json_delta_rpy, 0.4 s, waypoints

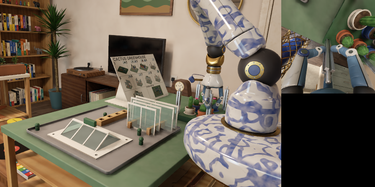R 283 -292 106, -1 -3 -100, -2 -100 3, 16, tips 0 -16 145, 15 8 145, -14 7 146. Base. Camera -59 727 410, 56 -79 -25, -80 -59 6

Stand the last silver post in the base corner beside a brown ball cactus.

{"arm": {"position": {"x": 0.1, "y": 0.6, "z": -4.6}, "rotation": {"roll": 0.0, "pitch": -0.1, "yaw": 0.1}, "grip": 0.01, "thumb": {"thumb_x": 0.0, "thumb_y": 7.1, "thumb_z": -3.3}, "index": {"index_x": -15.1, "index_y": -5.4, "index_z": -7.2}, "middle": {"middle_x": 15.7, "middle_y": -6.3, "middle_z": -8.9}}, "base": {"forward": 0.3, "left": 0.4, "turn_left": 0.0}}
